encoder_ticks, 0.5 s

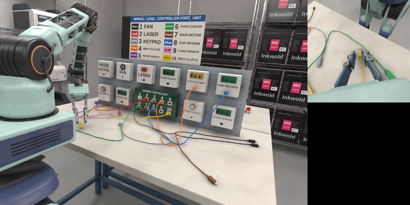R joints -19 60 27 87 149 -87 5, 355 173 44, -41 -58 -70, -82 58 0, 25. Torso joints 417. Base. Camera -257 -544 369, 85 46 -24, 49 -87 7
1827,2733,2351,3039,3745,1061,2102,25,417,0,0,2048

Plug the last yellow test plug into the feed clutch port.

1823,2760,2348,3025,3738,1073,2109,0,417,0,0,2048
